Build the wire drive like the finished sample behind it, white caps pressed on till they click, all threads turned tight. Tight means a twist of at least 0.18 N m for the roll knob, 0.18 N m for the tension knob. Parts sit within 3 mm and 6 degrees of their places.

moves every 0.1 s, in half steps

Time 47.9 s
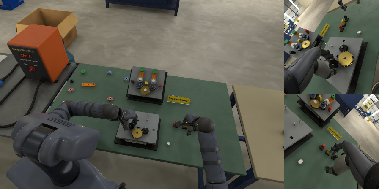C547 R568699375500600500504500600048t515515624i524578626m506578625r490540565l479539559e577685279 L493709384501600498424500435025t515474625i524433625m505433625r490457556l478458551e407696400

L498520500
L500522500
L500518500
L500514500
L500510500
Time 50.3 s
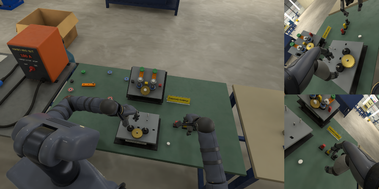C547 R568699375500600500504500600048t515515624i524578626m506578625r490540565l479539559e577685280 L492698384502600498424500435048t515485625i524422625m507421625r490460566l478461559e410689404

L500442500l501500501e512432527
L500472500e505466512
L500494500
hold
hold
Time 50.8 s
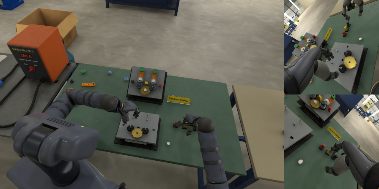C547 R568699375500600500504500600048t515515624i524578626m506578625r490540565l479539559e577684279 L492692384501600498424500435048t515485625i524422625m507421625r490460566l479461559e412680407

B504500500
B516500500
B532500500
B545500500
B550500500
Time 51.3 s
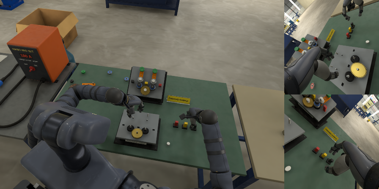C547 R574699385501600501504499600048t515515624i524578626m506578625r490540565l479539559e584684289 L498692393502600499424500435048t515485625i524422625m507421625r490460566l479461559e418680417

B547500499
B537500499
B520500500
hold
hold
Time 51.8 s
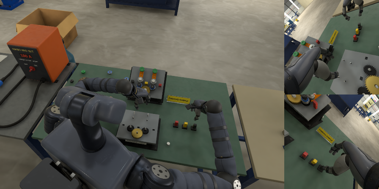C547 R583700399500600500504500600048t515515624i524578626m506578625r490540565l479539559e592684303 L507692407501600498424500435048t515485625i524422625m507421625r490460566l479461559e427680430

hold
hold
hold
hold
hold
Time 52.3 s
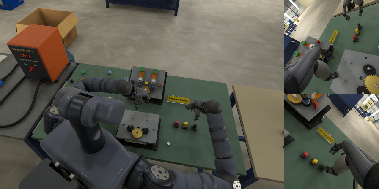C547 R583700399500600500504500600048t515515624i524578626m506578625r490540565l479539559e592684302 L507692407501600498424500435048t515485625i524422625m507421625r490460566l479461559e426680430

hold
hold
L498500504
L487500513e474486506
L472500524e449474510
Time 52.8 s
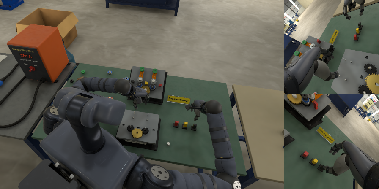C547 R583700399500600500504500600048t515515624i524578626m506578625r490540565l479539559e592684302 L505692409501600498424500435048t515485625i524422625m507421625r490460566l479461559e424679431

L455506537e420482506
L441514548500502500500
L432520559
L426524565500502500500
L423524566500502500500e383498464
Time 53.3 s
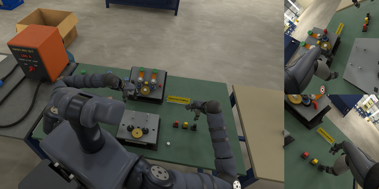C547 R583699399500600500504500600048t515515624i524578626m506578625r490540565l479539559e592684302 L488697423501600498423500436048t515485625i524422625m507421625r490460566l479461559e398677428

L421524566
L421524568500502500500
L423524570
L433524575502502502500
L448526584502502502500
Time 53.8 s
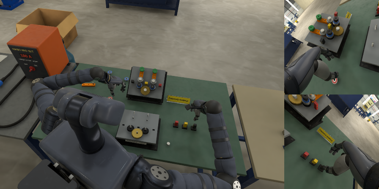C547 R582699398500600500504500600048t515515624i524578626m506578625r490540565l479539559e592684302 L469703443500600499422500437048t515485625i524422625m507421625r490460566l479461559e372671417

L471526592500502500500
L491526599500502500500
L511526601
L521526601502502500500
L527524598
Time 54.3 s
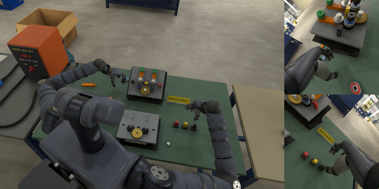C547 R583699399500600500504500600048t515515624i524578626m506578625r490540565l479539559e592684302 L469710469500600498421499439048t515485625i524422625m507421625r490460566l479461559e377675419

L527522598502502500500
L527524598502502502500
L525524596502502502500
L524522588502502500500
L520524577504502500500
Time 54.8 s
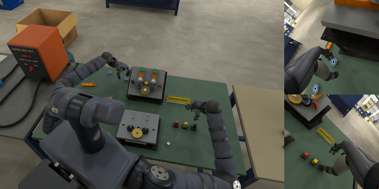C547 R583699399500600500504500600048t515515624i524578626m506578625r490540565l479539559e592684302 L475717494500600499419499441048t515485625i524422625m507421625r490460566l479461559e397679427

L514528555
L510528531
L507518514
L502506504
hold
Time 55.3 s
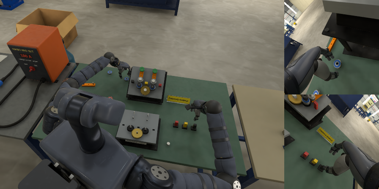C547 R583699399500600500504500600048t515515624i524578626m506578625r490540565l479539559e592684302 L477722501500600500419500441048t515485625i524422625m507421625r490460566l479461559e405681429

L500498498500500500500
L502500500
L508510501e506498502
L516520501e512502501
L514526501e512506499
L506528500
